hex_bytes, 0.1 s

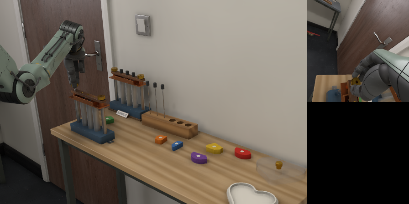R -350 543 1673, 0 100 0, -15 0 99, 18, tips 19 36 149, 31 73 150, 8 74 150, -14 52 68. Base. Camera 749, -2 36 93, 100 5 0

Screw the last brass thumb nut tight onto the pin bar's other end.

808801829800800800F92800800800800800800800800800800800800800800800
